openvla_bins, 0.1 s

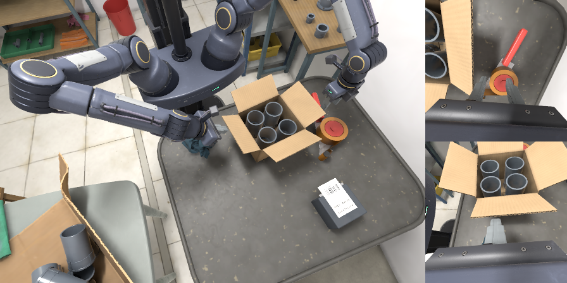R 39 -41 782, 64 2 77, 44 82 -38, 0. L 427 -138 795, 5 40 92, 90 -42 13, 40. Base. Camera 867, -5 -40 -91

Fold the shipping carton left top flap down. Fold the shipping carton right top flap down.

132 124 125 128 128 128 0 123 129 125 128 128 128 93 128 128 128
